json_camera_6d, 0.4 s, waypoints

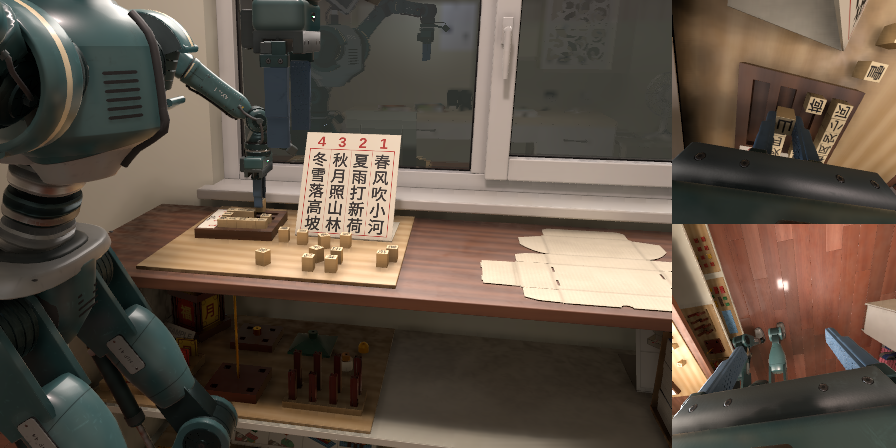R -46 -100 641, 0 96 29, -12 28 -95, 110. L -195 -58 1601, 0 96 28, -13 28 -95, 23. Base. Camera 478, 0 -96 -28
{"right": {"position": [-0.046, -0.100, 0.641], "rotation": [0.993, 0.036, -0.113, -0.118, 0.283, -0.952], "gripper": 0.110}, "left": {"position": [-0.195, -0.058, 1.601], "rotation": [0.991, 0.039, -0.125, -0.131, 0.281, -0.951], "gripper": 0.023}, "base": [0.000, 0.000, 0.000]}

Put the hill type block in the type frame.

{"right": {"position": [-0.046, -0.100, 0.641], "rotation": [0.993, 0.036, -0.113, -0.118, 0.283, -0.952], "gripper": 0.110}, "left": {"position": [-0.196, -0.040, 1.607], "rotation": [0.991, 0.038, -0.126, -0.131, 0.281, -0.951], "gripper": 0.000}, "base": [0.000, 0.000, 0.000]}
